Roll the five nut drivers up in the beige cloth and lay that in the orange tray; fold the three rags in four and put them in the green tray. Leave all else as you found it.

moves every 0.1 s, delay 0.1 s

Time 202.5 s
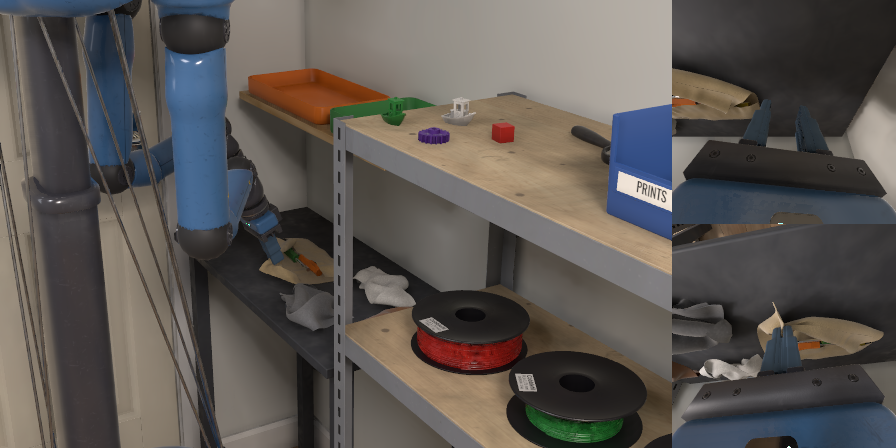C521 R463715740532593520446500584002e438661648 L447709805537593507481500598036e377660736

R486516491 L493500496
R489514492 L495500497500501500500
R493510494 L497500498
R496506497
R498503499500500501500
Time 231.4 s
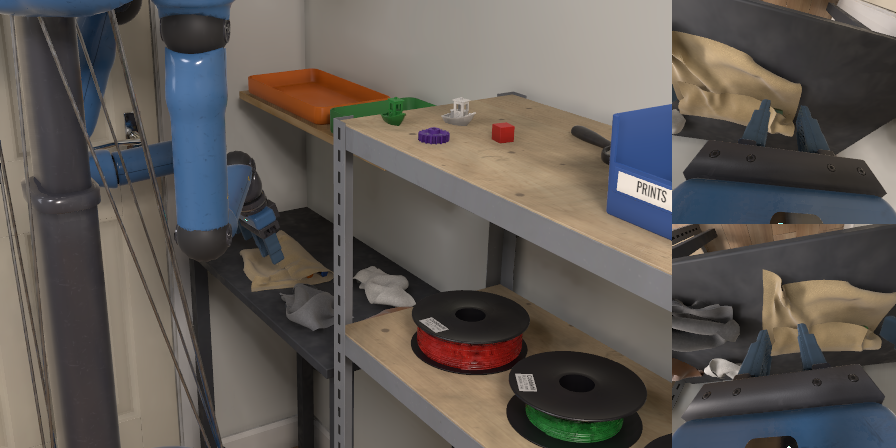C521 R462711738529594518446500584038e438661648 L444711774529594517450500586038e353654734

R500501500500500500496
R499503499 L501502499500501500500
R497505498500499500500 L501505498500504500500
R495509498500498500500 L502509497500507500500
R493513497500497500500 L502513496500508500500
R492514496500497500500 L503515495500509500500
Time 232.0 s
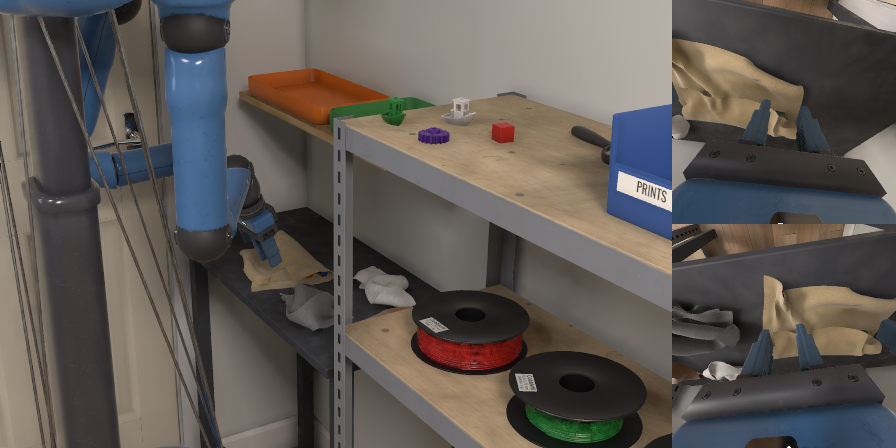C521 R461714738529594519445500583034e438660647 L445714773530594515456500590038e354654734

R492514497500497500500 L503514495500509500500
R494514497500497500500 L503513497500507500500
R496514498 L502513498500505500500
R498511499 L502510500
R499507500 L501506500
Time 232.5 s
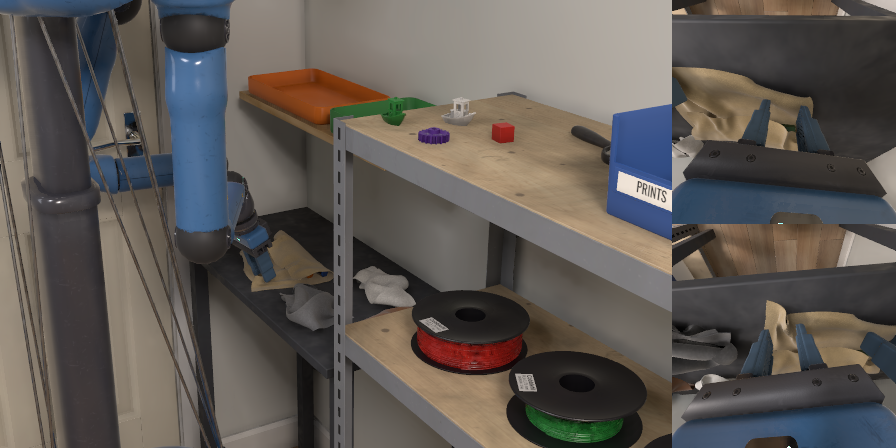C521 R458722736528594520441501581034e438660645 L446722772532594511468500595038e355655734

L501502500500500500497
L500500500
hold
L500500500500500500496
hold
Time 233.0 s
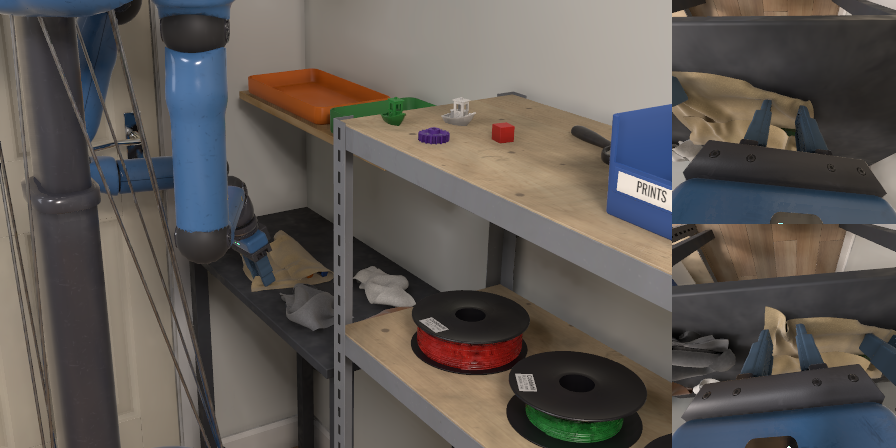C521 R457723736528594520441500581034e438660645 L447723772532594511468500595033e355655734

L500500500500500500503
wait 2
R500501500
L500501500
R501502500 L501502500
R501502500
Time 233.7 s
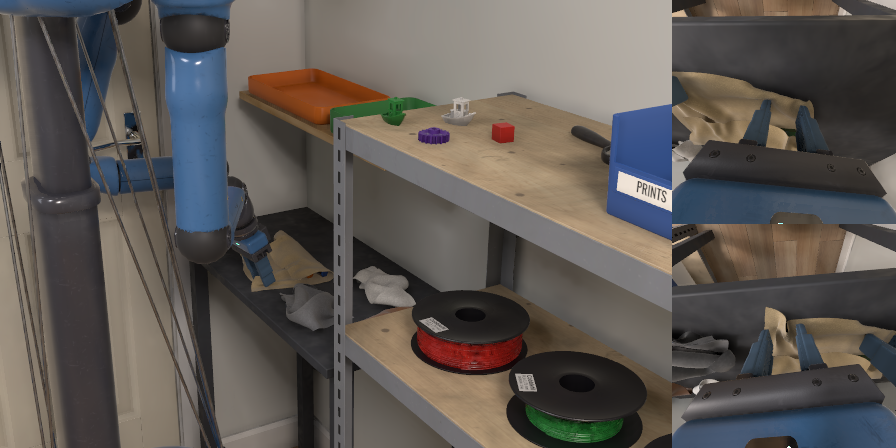C521 R458724736528594520441500581034e438660645 L447723772532594511468500595036e356655734

L501501500
hold
R500501500 L500501500
hold
R500501501 L500501500
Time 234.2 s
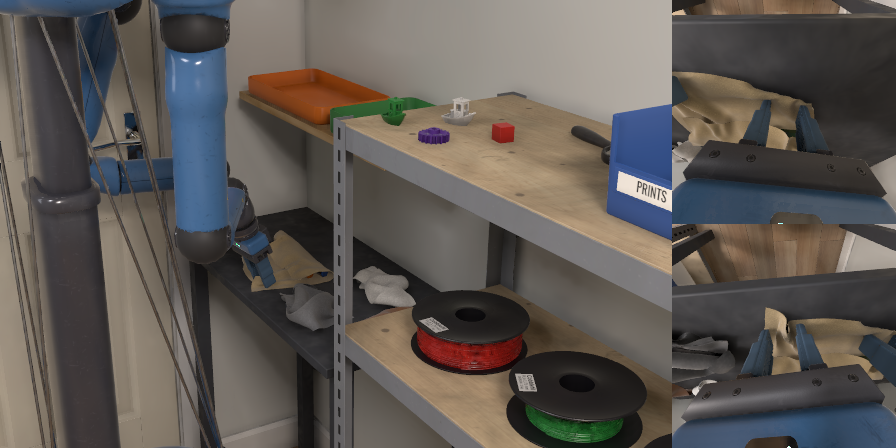C521 R458724736528594520441500581034e438660645 L447724772532594511468500595036e356655734

R501501501
R501501500 L501501501
R500502500
R500502501
hold
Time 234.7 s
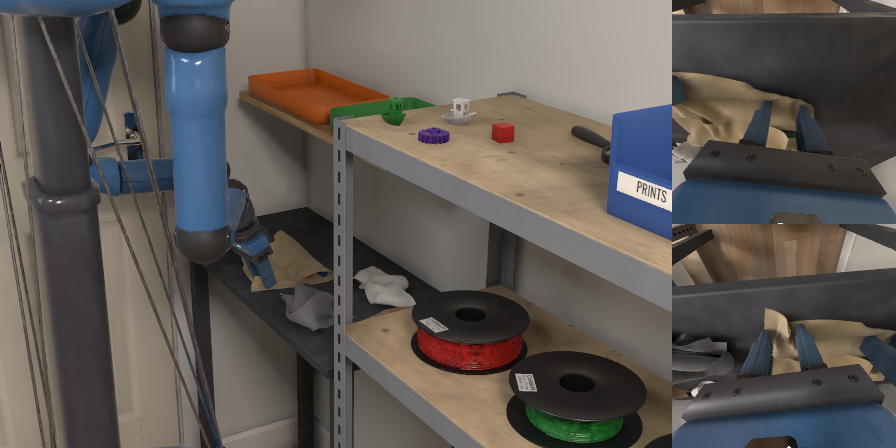C521 R458725737528594520441500581034e438660646 L447724772532594511468500595036e356655735

hold
L500501500
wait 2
L501501500
hold
L500501501
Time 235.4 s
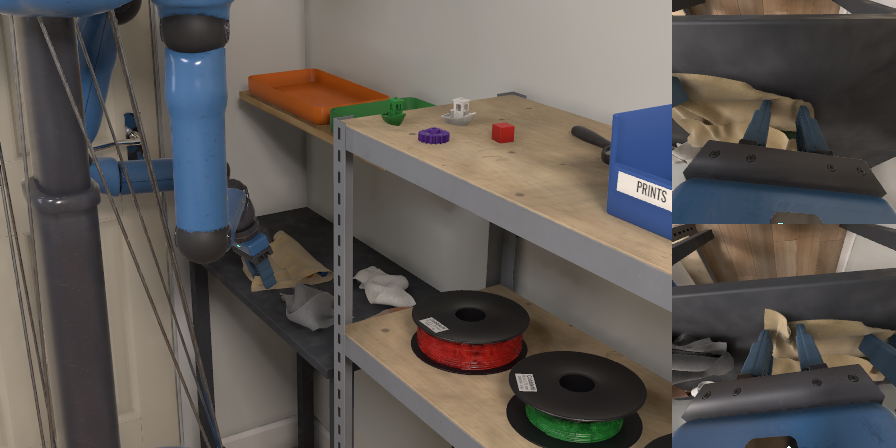C521 R458725737528594520441500581034e438660646 L447725772532594511468500595036e356655735

L500501501
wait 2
R500502500500500500493 L500501501500500500493
L501501500
hold
R501503501
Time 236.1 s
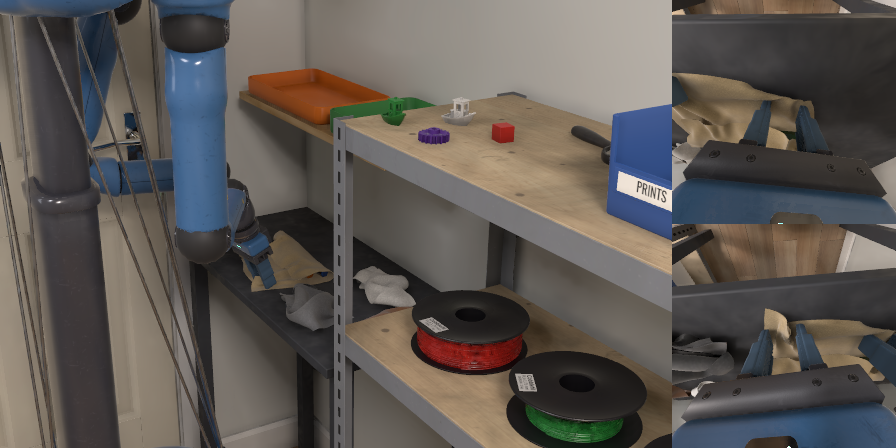C521 R458725737528594520441500581027e438660646 L448725772532594511468500595029e356655735

R501503500500500500493 L500502501500500500493
hold
R501503499500500500493 L500502500500500500493
hold
R500503500500500500495 L500502500500500500494
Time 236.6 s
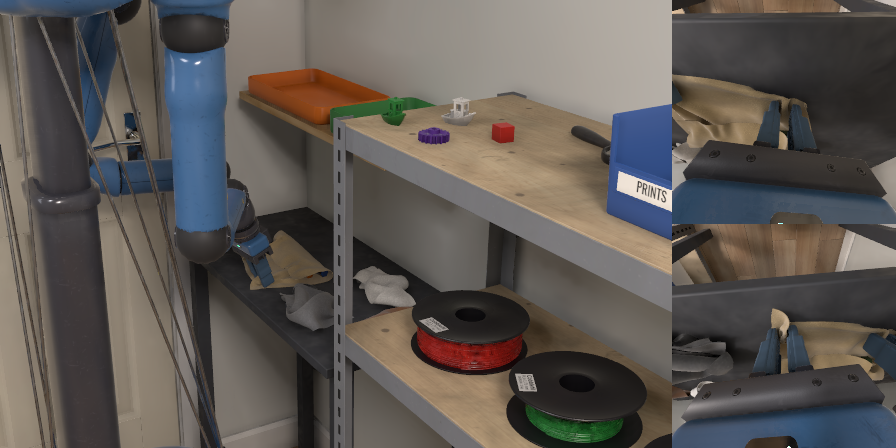C521 R458725737528594521441500581014e438660646 L448725772533594511468500595016e356655735

hold
R500503499499500500497 L500501500499500500496
hold
R501503499499500500497 L500502501500500500497
hold
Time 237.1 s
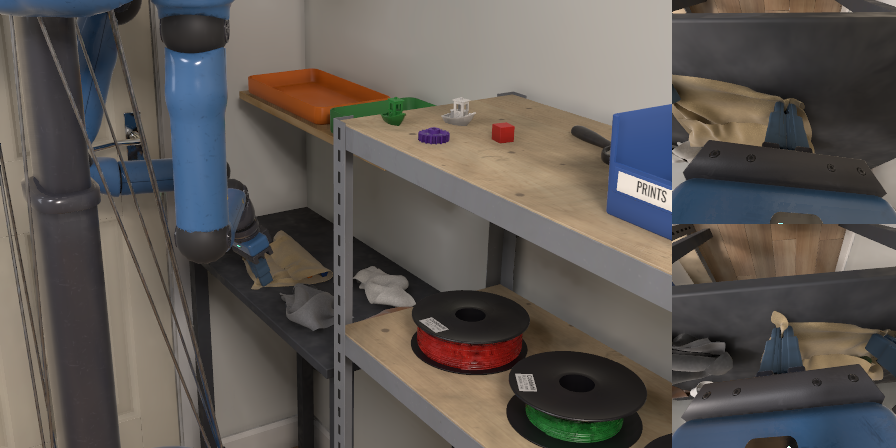C521 R458725737528594521441500581002e438660646 L448725772533594510468501595002e356655735

R501504498
hold
hold
R501504498499500500504 L500502500501500501504
L500502499
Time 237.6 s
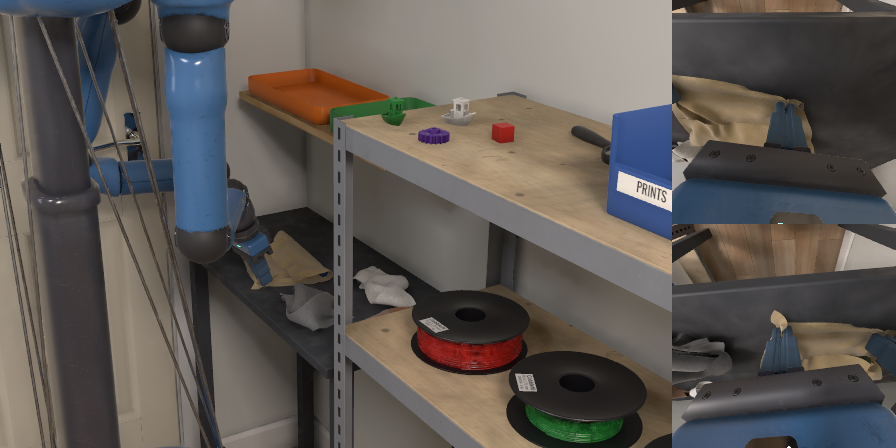C521 R458725737528594521441500581002e438660646 L448725771533594511468500595002e356655735

R501503498 L500502499
L500502498
L500502497
R501504498 L501502497
hold
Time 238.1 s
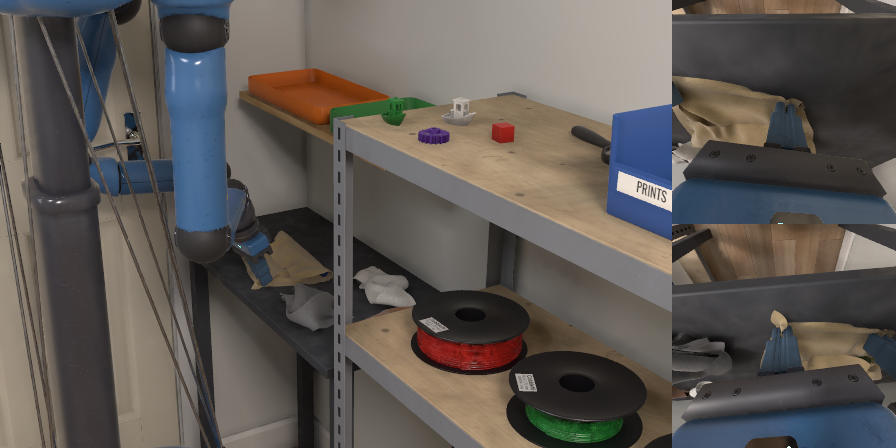C521 R458725737528594521441500581002e438660646 L448725770533594512468499595002e356655736

L500502498
R501503498
hold
hold
R503500499499500501500 L502499500499500501500
R505496500 L504496502498499502500
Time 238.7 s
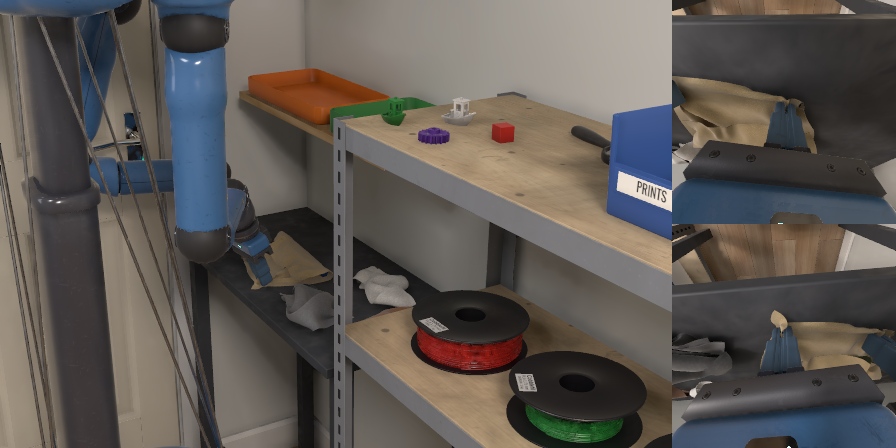C521 R458725737527594520441500581002e438660646 L448725770532594511468499595002e356655736

R509489503498501502500 L507490504498498504500
R512483506497502504500 L508486506498498505500
R514482508496502504500 L510485508498497506500
R516484509496501504500 L512486509497497507500
R518486510496501505500 L513487509497497507500
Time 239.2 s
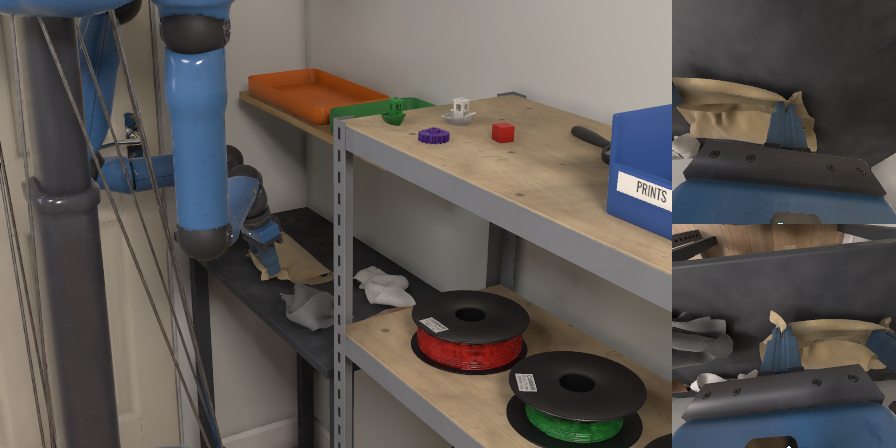C521 R464718740522596515442500582002e438661653 L453718773524597508464501593002e366659739

R519489510496501506500 L513489509498497507500
R520492510495501506500 L513492509498497507500
R521495511495501506500 L513494509497497507500
R521497512495502507500 L513495510497497507500
R521498511495502507500 L512496510497497507500
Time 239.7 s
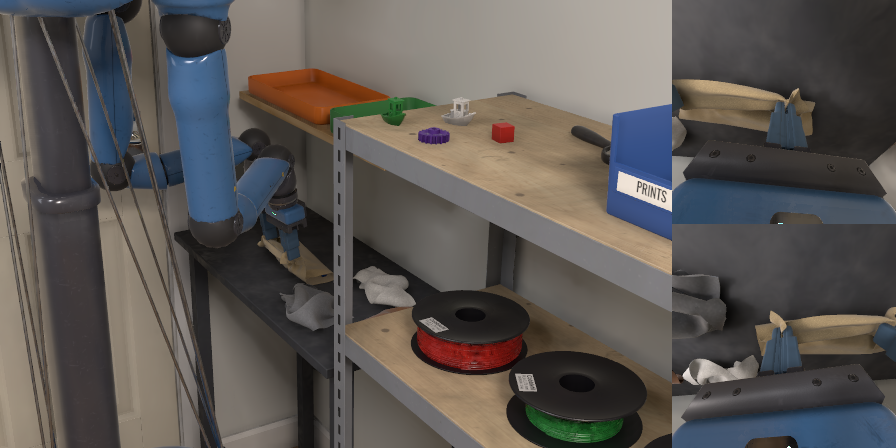C521 R475713746510599507444500583002e444659668 L460713778510599504459501591002e382661746

R521500511494501507500 L513498509497497508500
R521502511494500507500 L513499509496498508500
R522503511495500507500 L514500510496498508500
R522504511495500507500 L514502510496498509500
R521505511495500507500 L514503510496498509500
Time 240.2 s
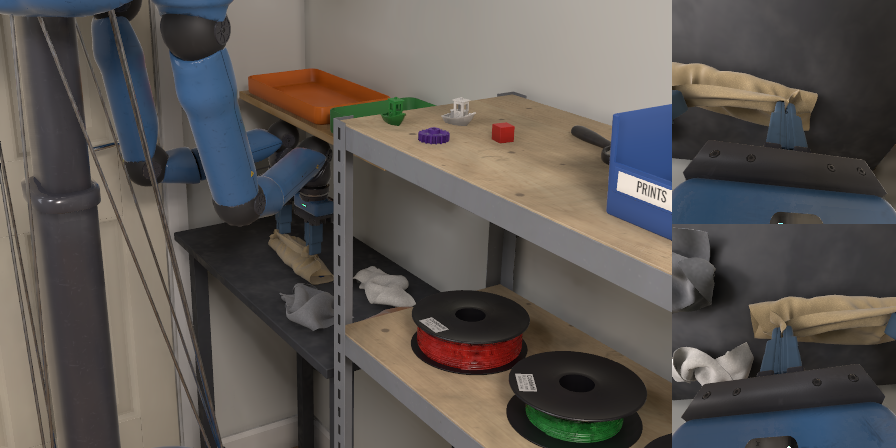C521 R487714753495600497445499583002e455654685 L468713783495600496454501589002e400659753

R521506511495500506500 L514503510496499508500
R520508510495500505500 L513504510496500508500
R518509509496500504500 L512505510497500507500
R514507507497500503500 L509504508498500506500
R509504503 L505503505499501504500
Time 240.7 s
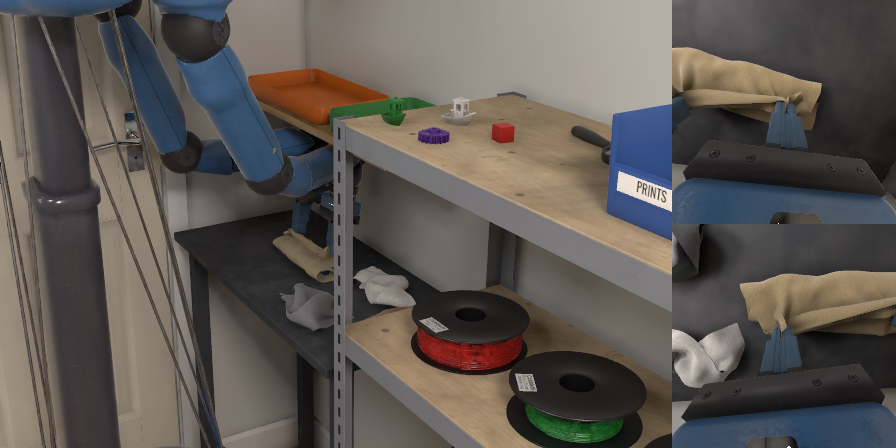C521 R497718759483598489445499584002e467643699 L476715787481597488452501588002e416654761

R505502500 L501501503
R502501499499500499500
L498500501
hold
R500500500500500500500 L500500500500500500500
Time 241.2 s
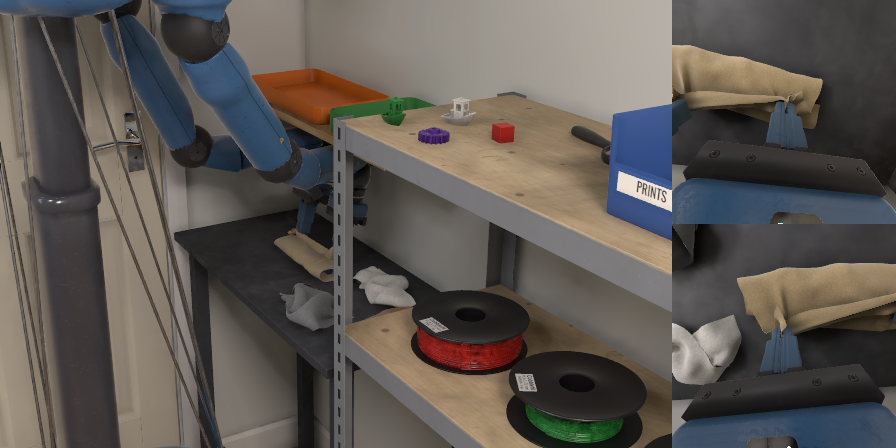C521 R499718760482598489445500584002e468641701 L477715788479597487452501588002e417653762

hold
hold
hold
R500499500500500500500 L500500500500500500500
R500500500 L500500500
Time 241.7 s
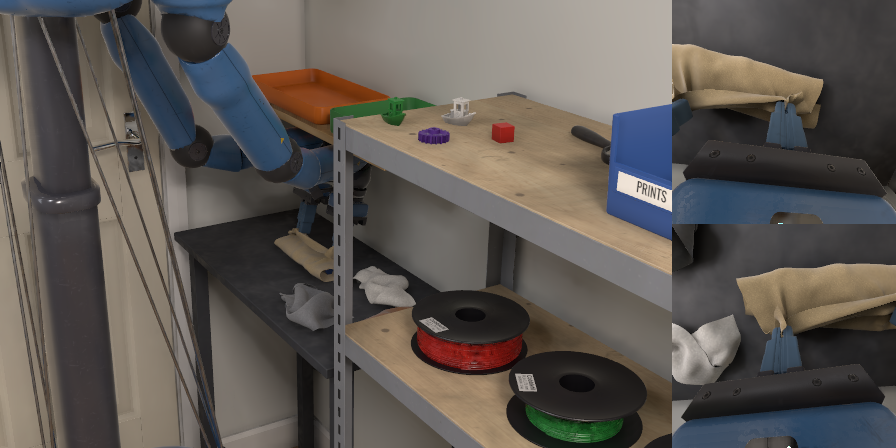C521 R498718760481597489445498584002e469641701 L478715788479597487452502588002e418653762

L499500500
R500501499
hold
R500500499500500499532 L499501500500500500540
L499501500500500500540
R500501499 L499500500500501500540
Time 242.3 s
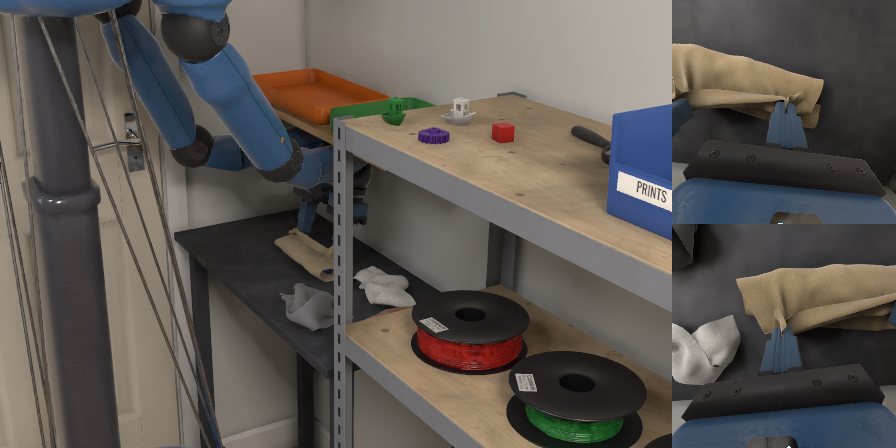C521 R499717760480597489445498584002e469641701 L478715788479597486452502587002e418653762

L499500500501501500540
L500501499501500500538
L500500499500500500500
hold
hold
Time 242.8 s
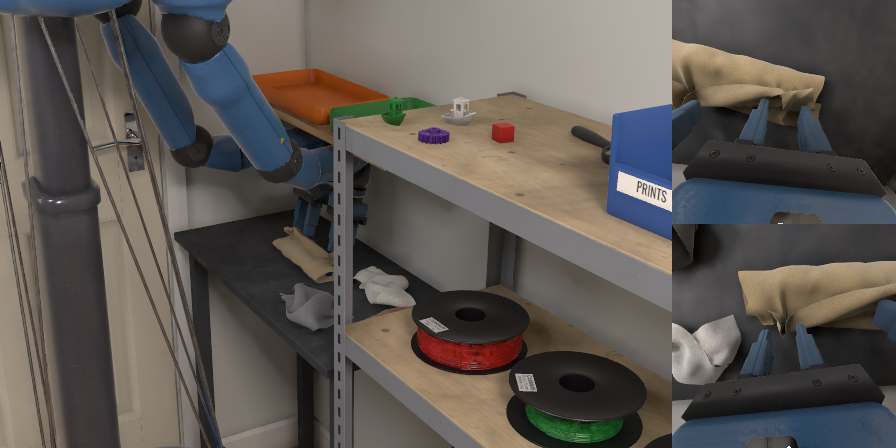C521 R499718760481598489445499584034e468641701 L478715788479597487452501588044e417653762

hold
hold
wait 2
R501500499500500498510 L499500501501500499496
R501499498501500496500 L499499502502501498500
R501496499503501494500 L500497502503501496500
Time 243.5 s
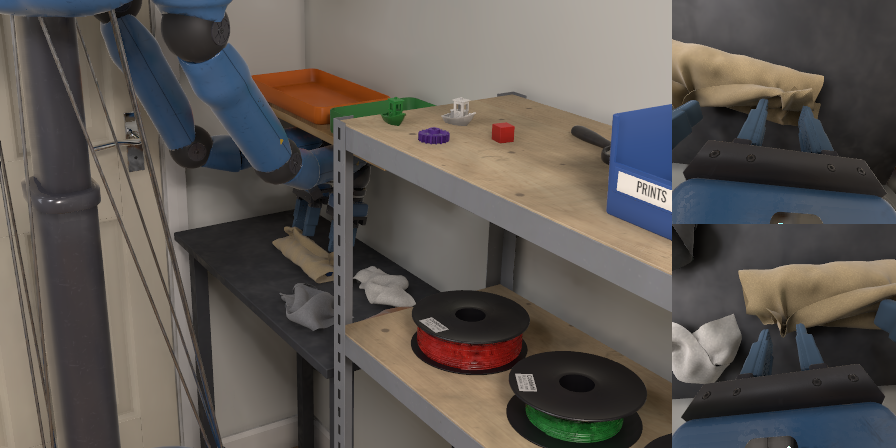C521 R499718760484598490445500584034e467643699 L477715788480597489453501588044e416654761

R501493501504501493500 L502495502504500494500
R500491501504501493500 L502494501505500493500
R498491501504501492500 L502493501505500492500
R495493499505501492500 L498494499505500492500
R491494497505501492500 L494495497505500491500
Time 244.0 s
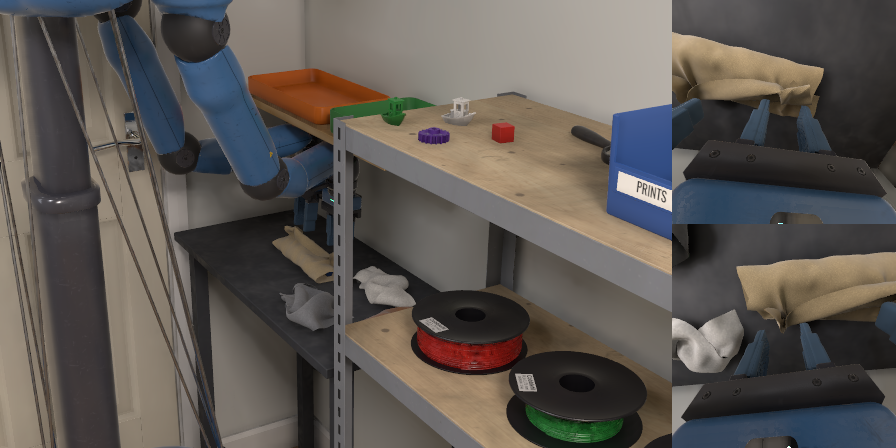C521 R498713760498600498447501585044e460649692 L478712789494600497453499588040e409657758

R486495496505501491500 L491496494506500490500
R483496495505501491500 L488497492506500489500
R481497494505502492500 L486498491505500490500
R481498493505502492500 L485499490505500491500
R480501492505502493500 L483501489505500492500
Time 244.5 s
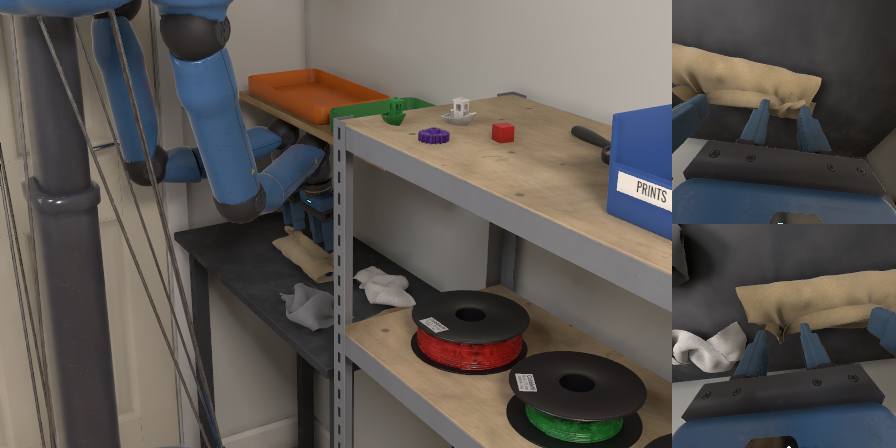C521 R489711757515599508450501586044e449656679 L471710785513599508453499588040e390660749

R480504492504503494500 L482503488503500493500
R483507494502502496500 L485507490502500495500
R488509496501501498500 L490510493
R494509498 L495510496501500499500
R499508499 L498507499
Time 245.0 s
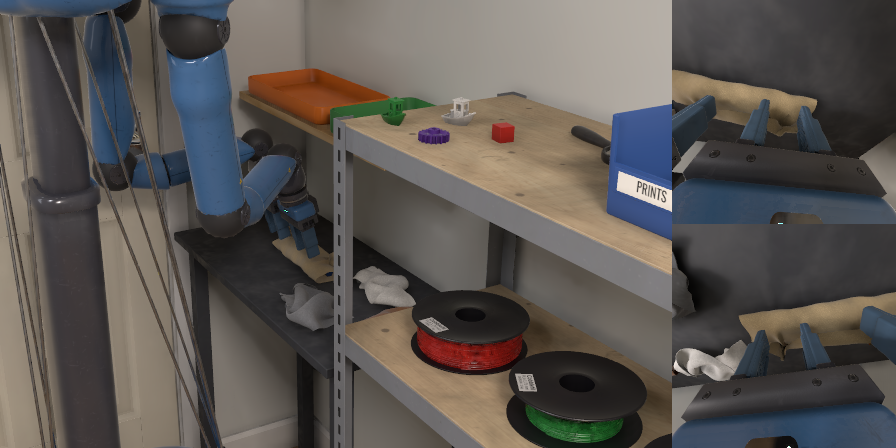C521 R481715754522597511453501588044e444659671 L464714780521597512453499588040e378660744

R500504500500500500500 L499504500
hold
hold
hold
hold
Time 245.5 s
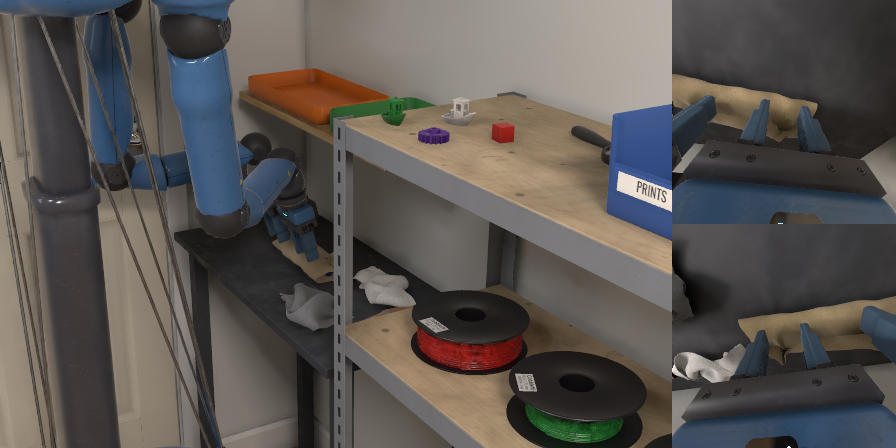C521 R481716754522597511453501588044e444659671 L464715780521597512453499588040e377660744

hold
R502500501 L502500501
R503500502 L504500502499500501500
R503500502500500501500 L505500503
R504500502 L505500503
R504500502 L505500502
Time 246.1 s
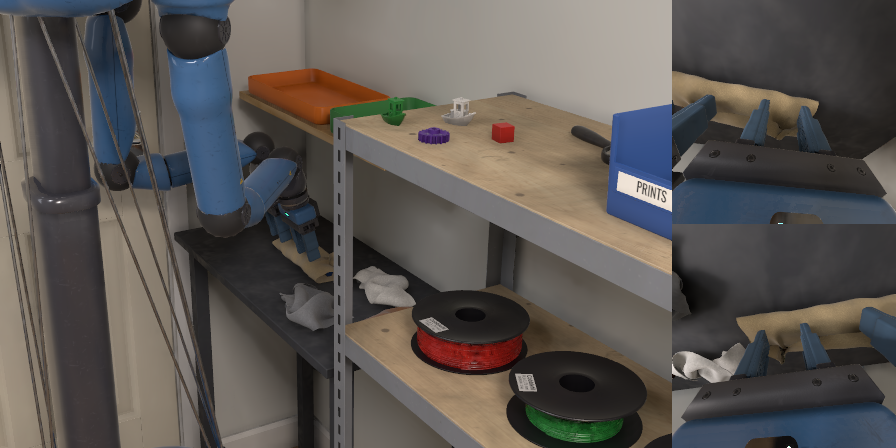C521 R482716755521597511453500588044e445658673 L466715781520597511453500588040e380661745

R503500502 L505500502
R503500502500500501500 L504500503
R503500502 L504500503500500501500
R503500502 L505500503
R503500502499500500500 L505500503499500500500
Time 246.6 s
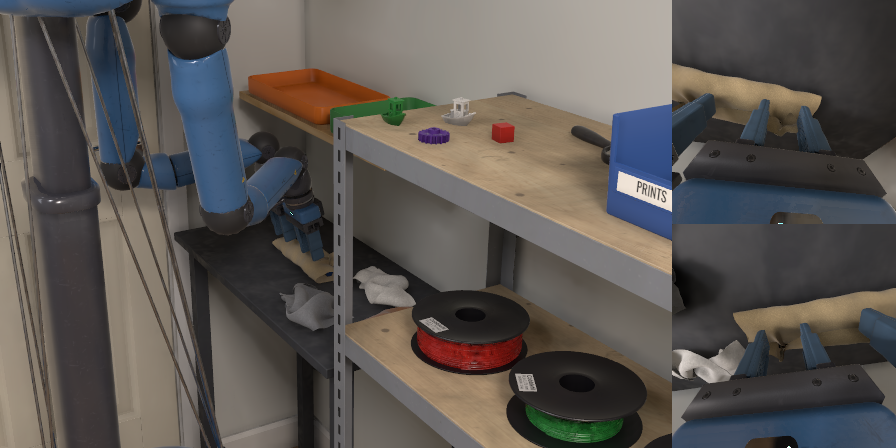C521 R484716756520597511453500588044e446658674 L468715783519597511453499588040e383661746

R503500502499500501500 L504500502499500500500
R503500502 L504500502
R504500502 L505500503500500501500
R504500502 L505500503
R503501502500500501500 L505501503
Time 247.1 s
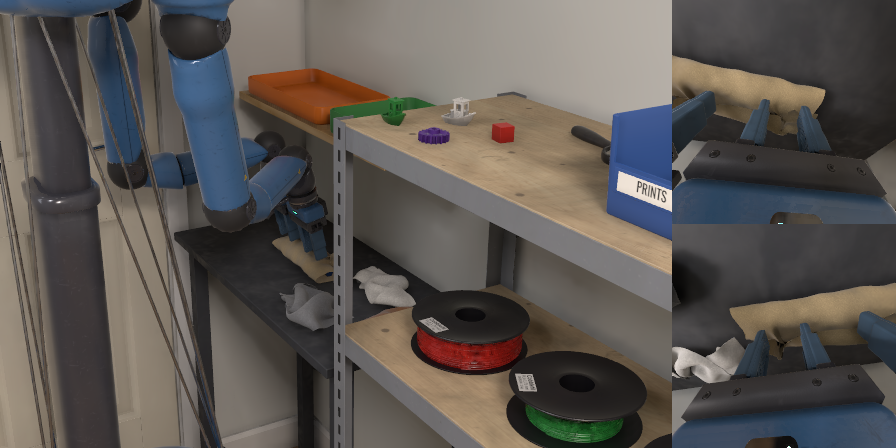C521 R486717757519598510453500588044e447657677 L471716784518598510453500588040e387661748

R503501502 L505501503499500500500
R504500502 L504500503
R504500502499500501500 L504500502500500501500
R503500502 L504500502
R503500502 L505500503
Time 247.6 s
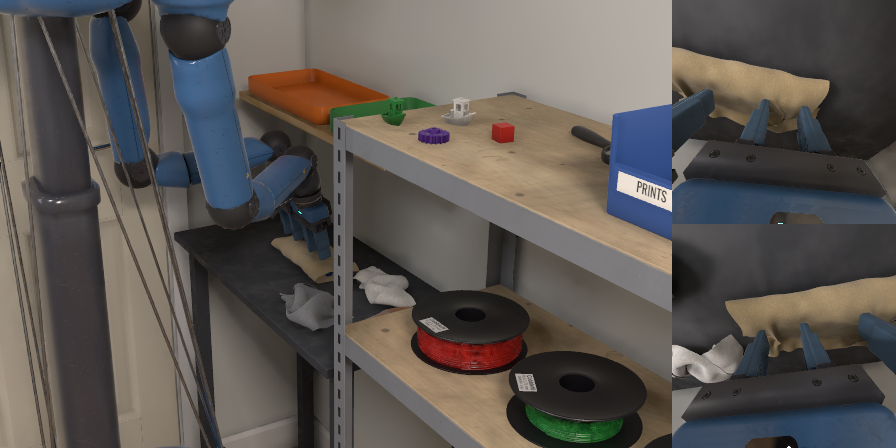C521 R488717758518598509453500588044e449656679 L474716785517598509453500588040e390660749

R504501502 L505500503499500501500
R504501502500500501500 L504500502
R503501503 L504501502
R503501503499500501500 L505501503500500501500
R504501502 L505500503
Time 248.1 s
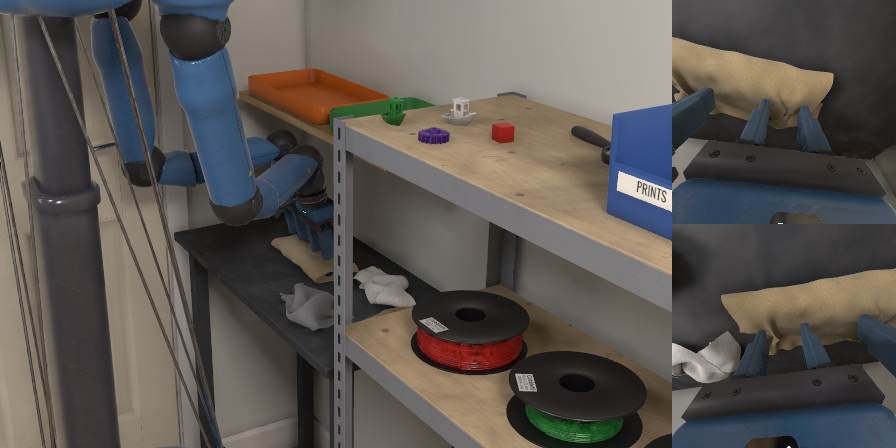C521 R490718760516598509452500588044e450656681 L476717787516598508453500588040e394660751

R504500502 L504500502
R504500502500500501500 L504501502499500501500
R504501502 L504500503
R504502502 L504500503
R503501502 L504501503
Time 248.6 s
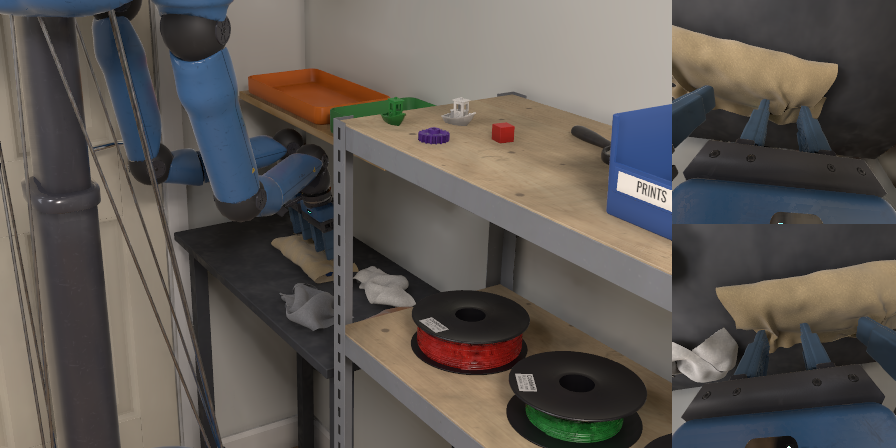C521 R493718761515599508453500588044e452655683 L479717789515599508453500588040e397660752

R503501502500500501500 L505501503500500501500
R503502502499500501500 L505501502
R503502502 L504502502
R503502502 L504501503
R504501502500500501500 L504501503499500501500
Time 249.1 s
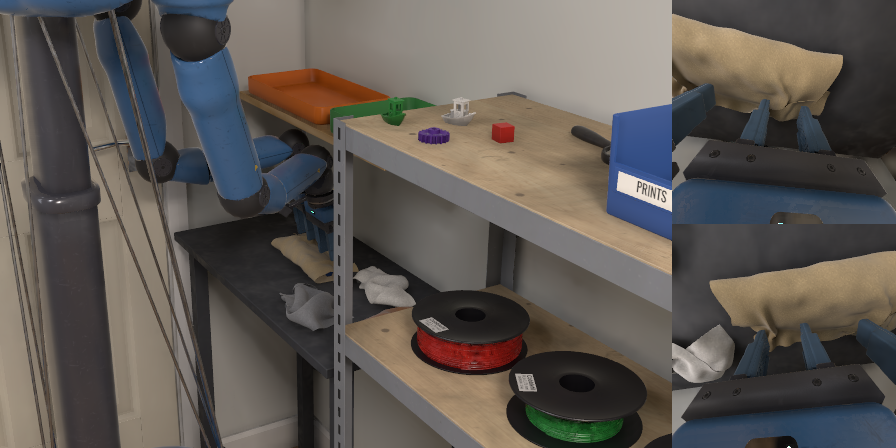C521 R494720762514599507452500588044e453654686 L481718790514599508453500588040e400659754

R504501502 L505501502
R504502502 L505501502
R503502502 L504502502
R503502502 L504502503
R503502502 L504502503
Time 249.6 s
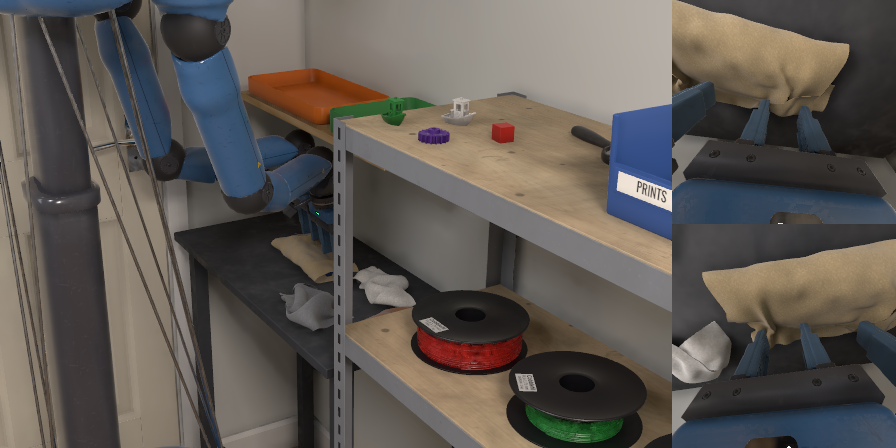C521 R496721763513599507452500588044e455652688 L484719791513599507453500588040e404658755

R504502502 L504502503
R504502502499500501500 L504501502
R503502502 L504501502500500501500
R503502502 L505502503
R504501502 L505502503
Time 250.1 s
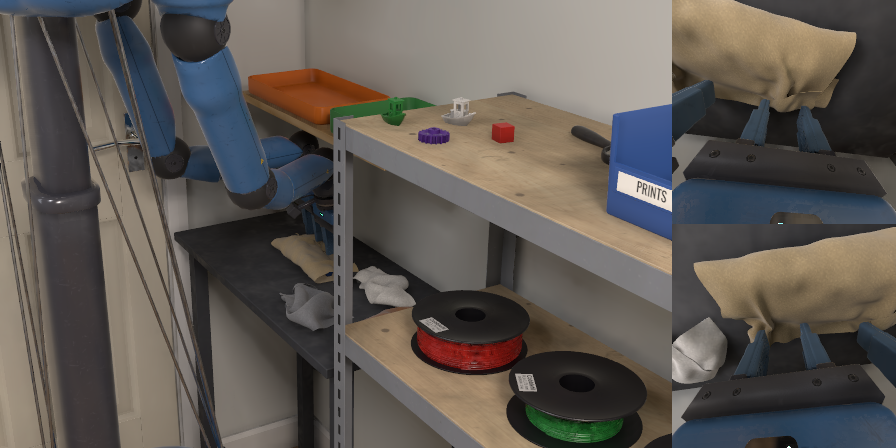C521 R498722764512599506452500588044e457651690 L486720793512599507453500588040e407657757

R505500503 L504502502
R504501503 L504502502
R504502502 L504502502
R504501502 L504502503
R505500503 L504502503
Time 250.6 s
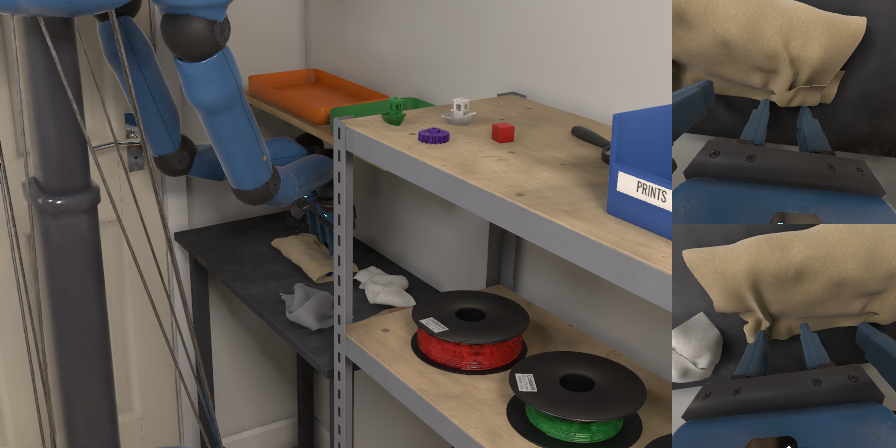C521 R501723766512599506452500588044e458650692 L489721794512599507453500588040e409656758

R505500503 L504502502
R504501502 L504502502
R504501502 L504502502
R503501502 L503501502
R501500501
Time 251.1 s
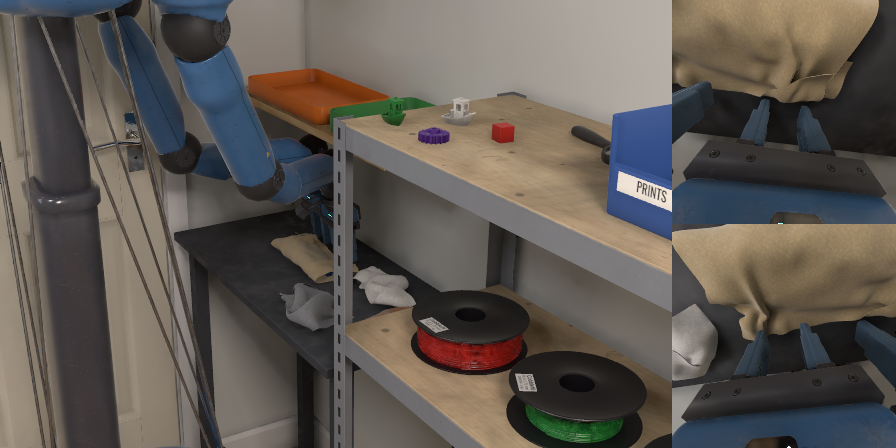C521 R503723767512599506453500588044e460648695 L491723796512599507453500588040e412656759

hold
hold
hold
R500496498500499500500 L499496501499501500500
R500491496500497501500 L497492502499503501500
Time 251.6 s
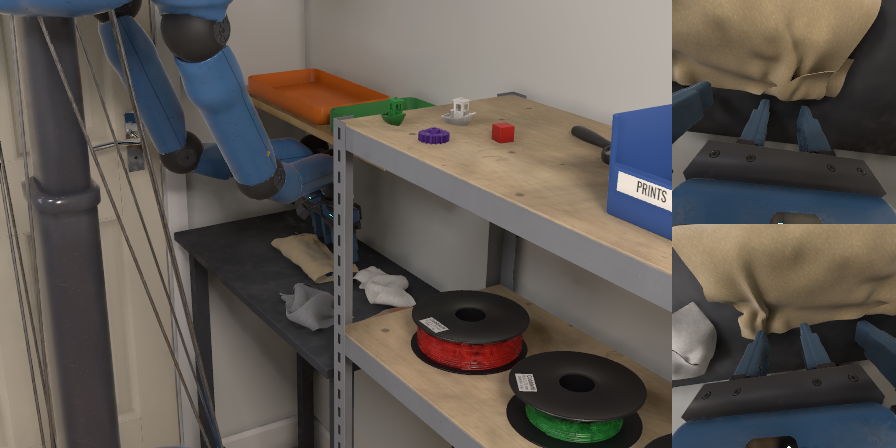C521 R504723767512599507452500588044e460648694 L491722796512599506453500588040e412656759

R500486494500494502500 L495487502500505501500
R500482492499491502500 L493484501499508501500
R499483490499488502500 L492484501499511502500
R498486491500488501500 L492487501499512502500
R499492495500492501500 L495493501500508501500
